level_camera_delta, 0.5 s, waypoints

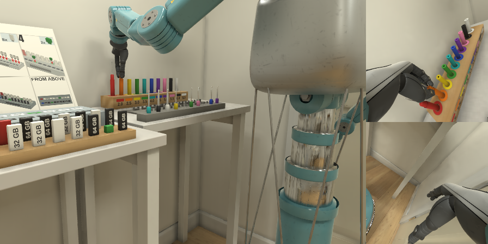R 533 392 1109, 0 100 1, -61 -1 79, 96, tips 15 -12 123, 21 106 124, 4 106 125. L -235 36 1098, -1 100 3, 36 3 -93, 6, tips 15 -36 124, 23 -58 125, 7 -57 125. Base. Camera 962, 0 19 98, 100 -2 0

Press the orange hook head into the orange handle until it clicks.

Rt500500500i500500500 L501469499500504500509t500506500i500494500m500493500 B500500500
